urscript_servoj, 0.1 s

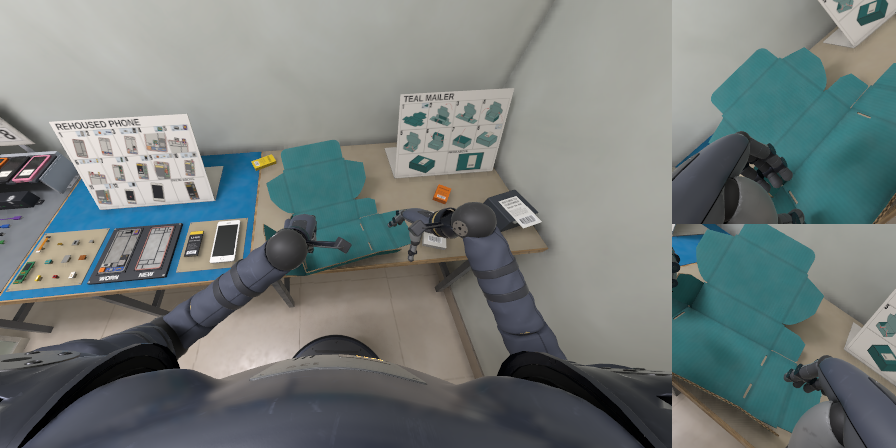R joints 4 28 -12 125 36 -85 17, 426 -174 958, -14 17 -98, 95 29 -9, 96, tips 15 -12 123, 21 104 125, 4 106 126, -13 107 122, -28 104 102. L joints 14 23 -49 129 -6 -94 54, 417 74 956, 7 -2 -100, -100 -2 -7, 31, tips 15 -24 125, 21 -70 125, 4 -70 125, -12 -70 122, -27 -72 109. Torso joints 811. Base. Head 1 57. Camera 120 0 1509, 54 1 -84, 2 -100 0
servoj([0.0627, 0.4954, -0.2116, 2.1885, 0.6248, -1.4800, 0.2942]) # right
rq_move(0) # right
set_thumb([0.015, -0.012, 0.123]) # right
set_index([0.021, 0.104, 0.125]) # right
set_middle([0.004, 0.106, 0.126]) # right
set_ring([-0.013, 0.107, 0.122]) # right
set_little([-0.028, 0.104, 0.102]) # right
servoj([0.2498, 0.3972, -0.8566, 2.2473, -0.1115, -1.6473, 0.9409]) # left
rq_move(173) # left
set_thumb([0.015, -0.024, 0.125]) # left
set_index([0.021, -0.070, 0.125]) # left
set_middle([0.004, -0.070, 0.125]) # left
set_ring([-0.012, -0.070, 0.122]) # left
set_little([-0.027, -0.072, 0.109]) # left
set_torso([0.811])
set_base([0.000, 0.000, 0.0000])
set_head([0.0187, 0.9999])

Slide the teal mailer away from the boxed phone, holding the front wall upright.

servoj([0.0616, 0.4946, -0.2115, 2.1912, 0.6214, -1.4826, 0.2984]) # right
set_thumb([0.015, -0.013, 0.123]) # right
set_index([0.021, 0.106, 0.125]) # right
set_ring([-0.012, 0.107, 0.122]) # right
set_little([-0.028, 0.105, 0.102]) # right
servoj([0.2161, 0.2626, -0.9685, 2.1885, -0.2866, -1.7677, 1.0389]) # left
rq_move(172) # left
set_thumb([0.015, -0.024, 0.124]) # left
set_base([0.000, 0.000, 0.0003])
set_head([0.0157, 0.9983])
